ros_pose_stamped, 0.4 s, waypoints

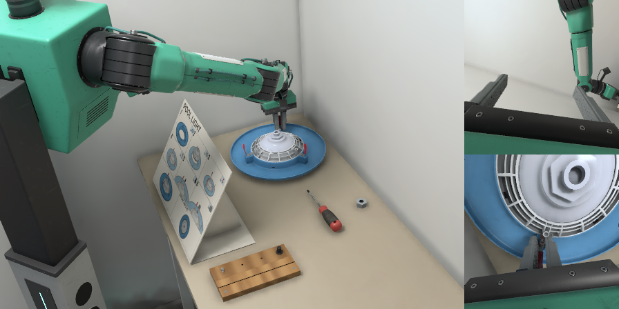R 715 -284 48, 1 0 -100, -72 69 0, 13. L 412 -59 407, 57 -78 27, 14 -23 -96, 110. Base. Camera -864 -1083 1202, 69 44 -58, 47 -88 -10
right_pose: {position: {x: 0.7146, y: -0.2841, z: 0.0482}, orientation: {x: -0.394, y: 0.919, z: -0.001, w: 0.003}}
right_gripper: {position: 0.0126}
left_pose: {position: {x: 0.4121, y: -0.0589, z: 0.4069}, orientation: {x: -0.195, y: 0.574, z: -0.758, w: 0.240}}
left_gripper: {position: 0.1100}
base: {forward: 0.0000, left: 0.0000, turn_left: 0.000}

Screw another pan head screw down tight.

right_pose: {position: {x: 0.7139, y: -0.2816, z: 0.0484}, orientation: {x: -0.146, y: 0.989, z: -0.001, w: 0.002}}
right_gripper: {position: 0.0076}
left_pose: {position: {x: 0.4125, y: -0.0596, z: 0.4068}, orientation: {x: -0.193, y: 0.575, z: -0.759, w: 0.239}}
base: {forward: -0.0001, left: -0.0001, turn_left: -0.001}
